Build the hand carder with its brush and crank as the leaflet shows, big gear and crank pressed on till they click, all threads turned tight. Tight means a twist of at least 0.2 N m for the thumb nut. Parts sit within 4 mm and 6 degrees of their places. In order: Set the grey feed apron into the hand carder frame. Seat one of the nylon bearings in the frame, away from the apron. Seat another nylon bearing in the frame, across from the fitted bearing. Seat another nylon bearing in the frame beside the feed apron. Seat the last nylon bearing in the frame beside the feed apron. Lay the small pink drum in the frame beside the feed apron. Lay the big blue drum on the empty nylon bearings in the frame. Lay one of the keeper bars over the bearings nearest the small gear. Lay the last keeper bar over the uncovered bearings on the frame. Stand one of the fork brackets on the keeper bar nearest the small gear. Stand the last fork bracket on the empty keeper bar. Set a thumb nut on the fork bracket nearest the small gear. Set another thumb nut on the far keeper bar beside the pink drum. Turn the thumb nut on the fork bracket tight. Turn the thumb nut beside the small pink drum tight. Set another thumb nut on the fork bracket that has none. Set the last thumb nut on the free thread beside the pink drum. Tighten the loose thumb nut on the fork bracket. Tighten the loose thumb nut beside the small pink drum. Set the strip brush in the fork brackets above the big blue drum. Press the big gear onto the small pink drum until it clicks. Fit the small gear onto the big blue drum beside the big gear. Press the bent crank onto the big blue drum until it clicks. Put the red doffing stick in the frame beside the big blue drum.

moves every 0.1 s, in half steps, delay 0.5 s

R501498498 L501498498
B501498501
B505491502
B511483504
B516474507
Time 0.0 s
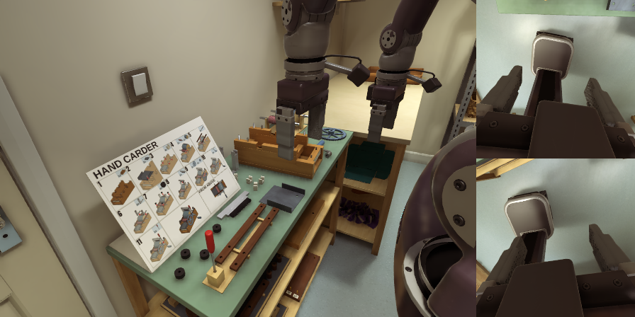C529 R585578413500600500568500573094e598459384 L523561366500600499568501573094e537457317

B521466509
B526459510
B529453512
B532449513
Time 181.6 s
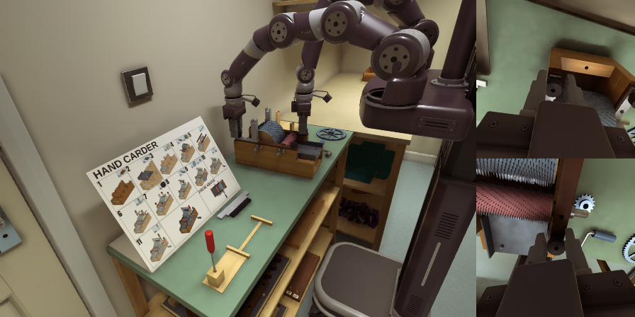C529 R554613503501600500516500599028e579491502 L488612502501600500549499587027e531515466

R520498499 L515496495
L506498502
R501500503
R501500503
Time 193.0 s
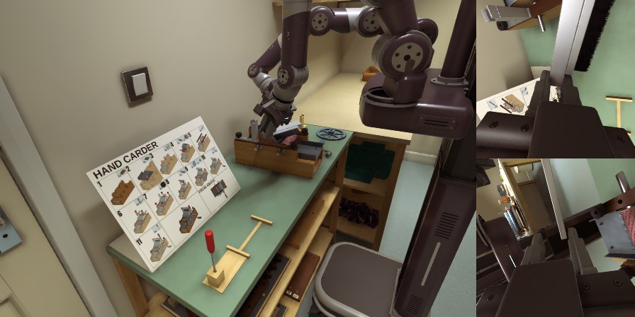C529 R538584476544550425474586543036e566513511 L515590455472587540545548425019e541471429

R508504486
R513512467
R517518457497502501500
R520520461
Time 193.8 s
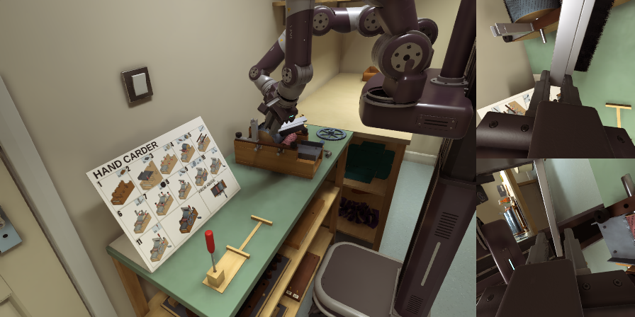C529 R539586471544550425475587543026e566513509 L518589456474586543544550425019e542470429

hold
hold
R502498501
hold
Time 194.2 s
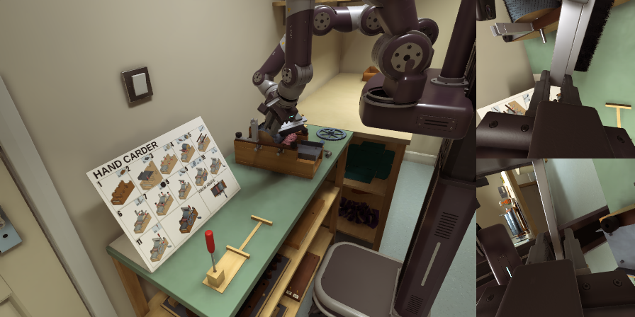C529 R542589466543550424475587543026e566512506 L518589456474586543544550425019e542470429

hold
L504498500500500500517
hold
hold
hold
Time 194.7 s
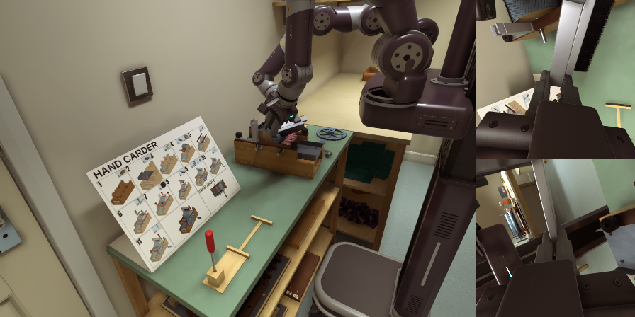C529 R542589466543550425475587543009e566512506 L518589456474586543544550426019e542470429

hold
L507482492
L514460482e541466478
L518448475e558460473
L518450475e558462473
L513466484
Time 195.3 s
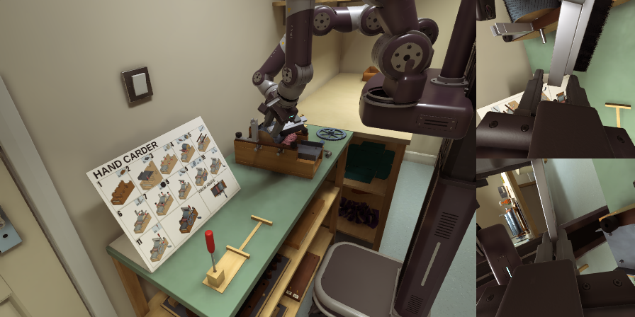C529 R541589467543550425475587543009e566512506 L518589456474586543544550426036e542470429

hold
L502498501
hold
hold
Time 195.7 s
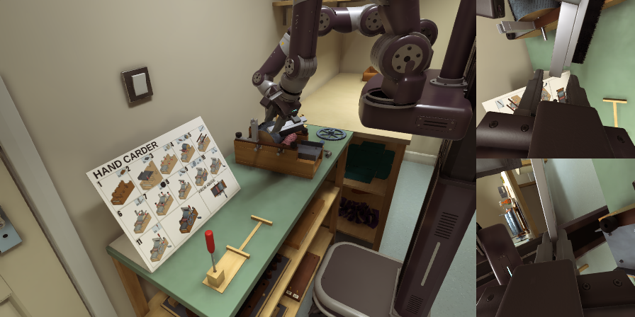C529 R541589467543550425475587543009e566513506 L520582453474586543544551426036e550465425

hold
hold
L504498501
L503498503
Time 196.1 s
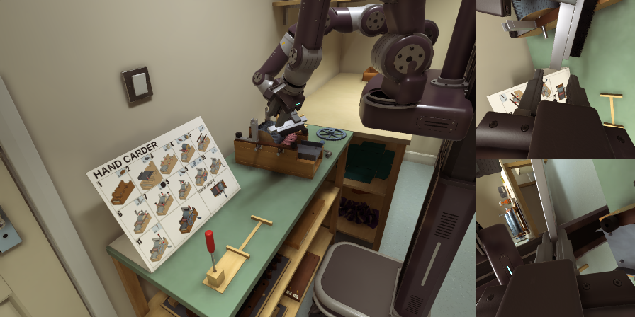C529 R541589467543550425475587543009e566513506 L521578451474586543544550426036e555462423

hold
hold
hold
R479492487499508513500 L496484494497494501500
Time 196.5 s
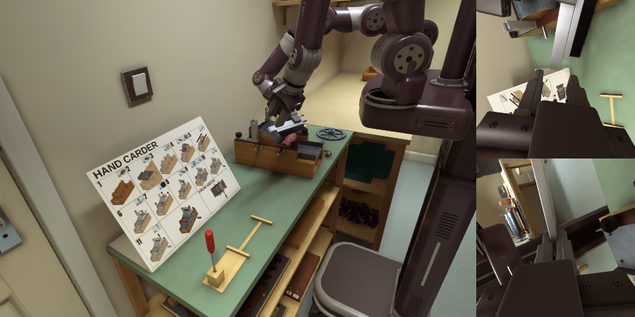C529 R542589466543550425475587543009e566513506 L522578451474586543544550426036e555461423

R449486476499518525500 L484472485494484500500
R428480465496528537500 L467478470487466499500
R412474461496534543500 L454490454482450497500
R403470464498536544500 L458496449481440493500
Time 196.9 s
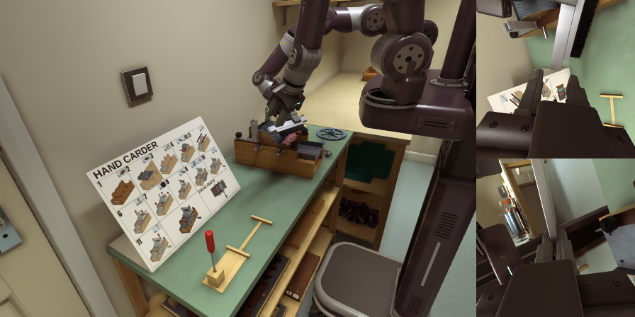C529 R541589467543550425475587543009e566513506 L521578451474586543544550426036e555461423

R400468469498538544500 L470498450483436489500
R401464485503542542500e508460484 L488500459486434486500
R401458500510544540500 L506498468490434481500
R408456515513548537500 L523498481494436476500
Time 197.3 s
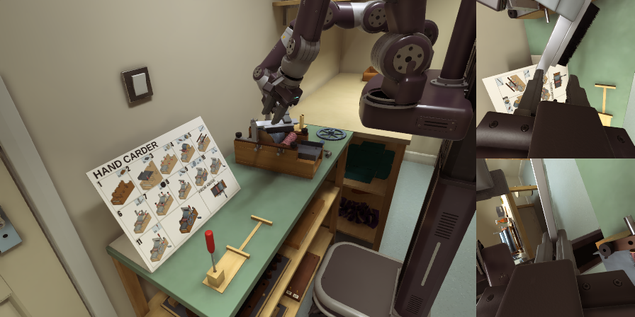C529 R530586460521554419465582546009e567508505 L516575446468589532557545431036e559459423

R415458531517550533500 L537502498498438471500
R428462547523552524500 L548504519505440465500
R448466557526554517500 L555510535509448465500
R471474568528554507500 L543540532508464475500
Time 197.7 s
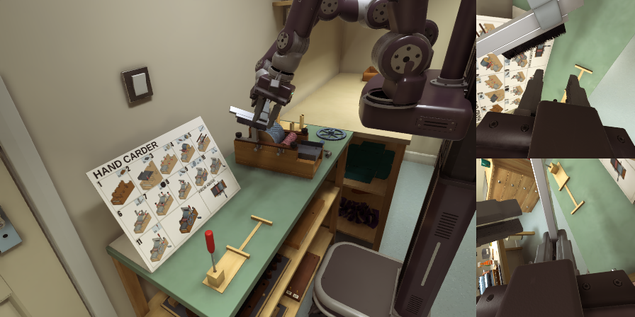C529 R508579455480555419456569558009e569501501 L511575436468595507587532461036e560459425

R494482575529554497500 L526572521506480485500
R521492577529552486500 L512588509
R549500573527548476500 L504586501
R579508561524542466500 L503572499
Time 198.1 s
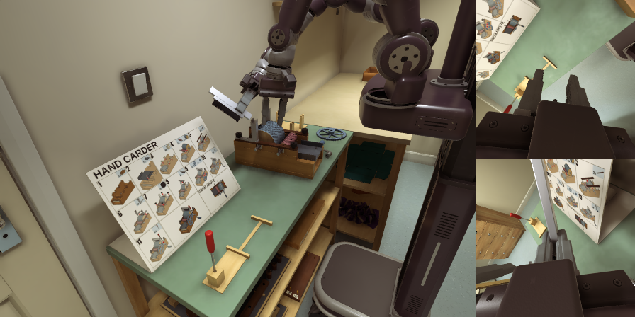C529 R490572462443557441469551580009e573492497 L518576437490599497599510505036e558458428

R604512547519538458500 L504552500
R619512530514532454500 L504526500
R631516511506524451500
R630508491500516451500 L502498501
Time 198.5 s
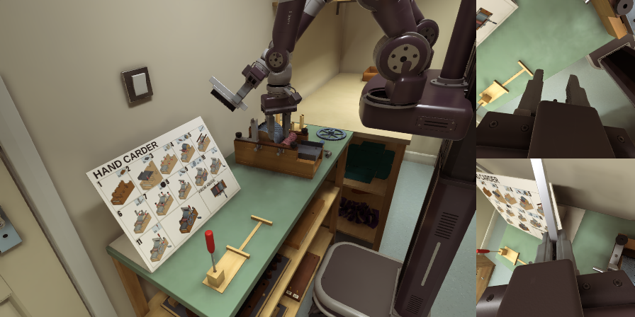C529 R490569478431569480505533594009e580483494 L523591441501600499598500519036e546466433

R629502478494512450500 L502498501
R621498470490508453500
R611496469488506459500
R588494474492504467500
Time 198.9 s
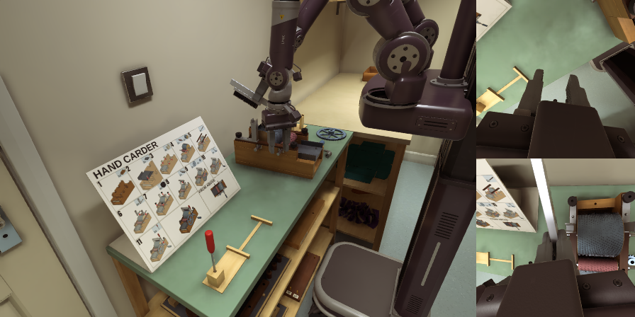C529 R512572487453588505536514592009e587473490 L523601441500600500598500518036e537475436

R560496485494502476500
R525500503497486486500
R493504523498468495500
R474508539500454500500
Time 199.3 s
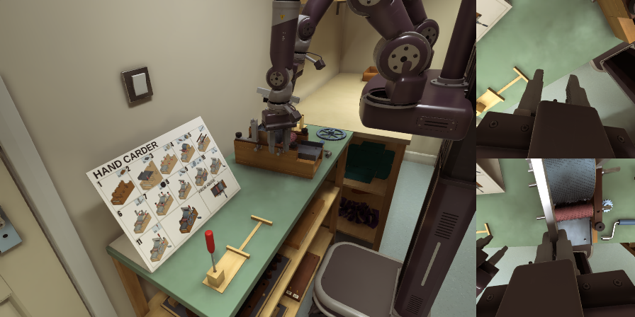C529 R538573482485599504547503588009e594467489 L523601441500600500598500518036e537475436

R465510546502442501500
R463512550502436501500
R461510551502436501500
R461510551502436501500
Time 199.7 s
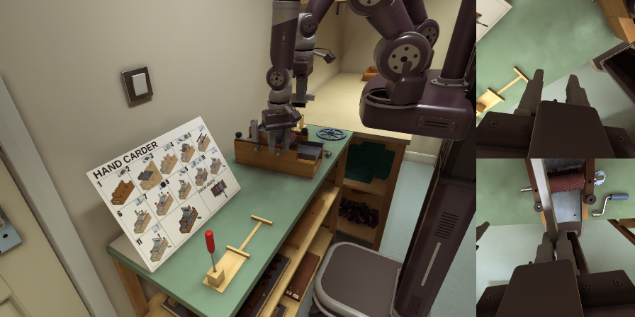C529 R547572481500600500541500591009e596465489 L523600441500600500598500518036e537475436

R461510551502436501500
R461510551502436501500
R463510550502434501500
R463512550500434500500
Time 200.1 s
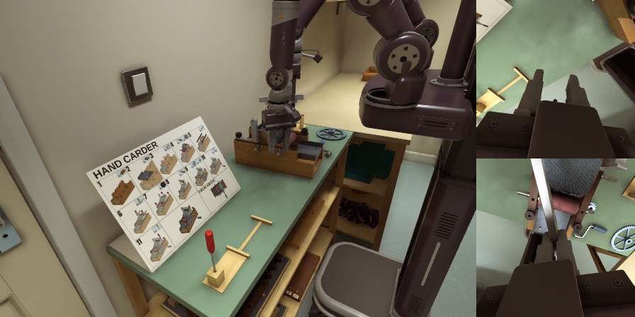C529 R539575491500600500499500600009e590470493 L523601441500600500598500518036e537475436

R461512549500436500500
R462514547501438503500
R469518541501444503500
R483530528501466503500
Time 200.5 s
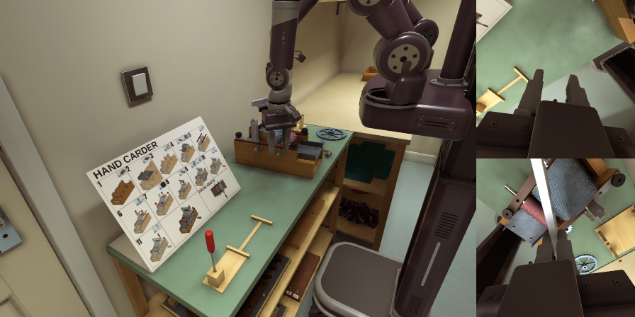C529 R529578501501600500453500588009e583476499 L523601441500600500598500518036e537475436

R494540510
R502528501
R503508499
R503498499500500500500
